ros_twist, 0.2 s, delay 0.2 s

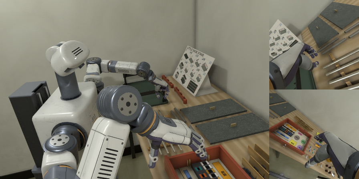R 411 -325 1184, 5 3 -100, 95 29 6, 96, tips 15 -12 123, 21 106 124, 4 106 125, -13 107 122, -28 104 102. L 414 490 926, -3 0 -100, -97 -25 3, 19, tips 15 -30 124, 24 -64 126, 6 -64 125, -10 -41 66, -21 -39 59. Base. Camera 378 -747 1572, -10 90 -42, 99 5 -11

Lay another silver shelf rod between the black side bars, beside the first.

right_twist: {linear: {x: 0.000, y: 0.000, z: 0.000}, angular: {x: 0.00, y: 0.00, z: 0.00}}
right_gripper: {position: 0.096}
right_thumb: {thumb_x: 0.000, thumb_y: 0.000, thumb_z: 0.000}
right_index: {index_x: 0.000, index_y: 0.000, index_z: 0.000}
right_middle: {middle_x: 0.000, middle_y: 0.000, middle_z: 0.000}
right_ring: {ring_x: 0.000, ring_y: 0.000, ring_z: 0.000}
right_little: {little_x: 0.000, little_y: 0.000, little_z: 0.000}
left_twist: {linear: {x: 0.030, y: -0.246, z: -0.083}, angular: {x: -0.01, y: -0.04, z: 0.00}}
left_gripper: {position: 0.019}
left_thumb: {thumb_x: 0.000, thumb_y: 0.000, thumb_z: 0.000}
left_index: {index_x: 0.000, index_y: 0.000, index_z: 0.000}
left_middle: {middle_x: 0.000, middle_y: 0.000, middle_z: 0.000}
left_ring: {ring_x: 0.000, ring_y: 0.000, ring_z: 0.000}
left_little: {little_x: 0.000, little_y: 0.000, little_z: 0.000}
cmd_vel: {linear: {x: 0.000, y: 0.000}, angular: {z: 0.00}}
